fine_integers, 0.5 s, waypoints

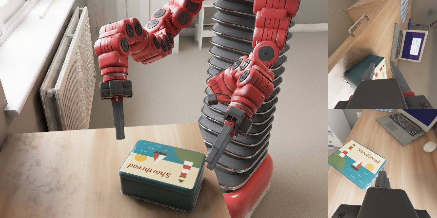R 738 56 126, 44 50 -74, 75 -66 0, 0. L 661 281 110, 86 1 -52, 51 17 85, 42. Camera 1176 547 622, -66 -52 -54, -62 78 0
73787,5624,12609,-24519,-11079,-9396,0,66150,28110,10982,14321,17092,8205,4174

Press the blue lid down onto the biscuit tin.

74955,7323,12441,-24494,-11074,-9361,0,65457,26407,11092,18458,17125,9497,2736
